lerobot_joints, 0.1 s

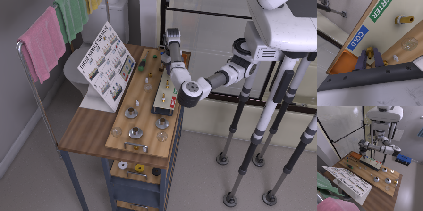R joints -46 93 77 131 80 98 142, 574 -121 92, 0 0 -100, 74 67 0, 22. Torso joints 596. Camera 662 1103 1096, -2 -69 -72, -100 1 2
{"j1.pos": -45.6, "j2.pos": 92.7, "j3.pos": 77.4, "j4.pos": 130.9, "j5.pos": 79.7, "j6.pos": 97.7, "j7.pos": 141.6, "grip.pos": 20, "t1.pos": 596.5}

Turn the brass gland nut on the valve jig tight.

{"j1.pos": -45.4, "j2.pos": 91.2, "j3.pos": 76.7, "j4.pos": 131.0, "j5.pos": 80.3, "j6.pos": 99.1, "j7.pos": 161.5, "grip.pos": 14, "t1.pos": 596.5}
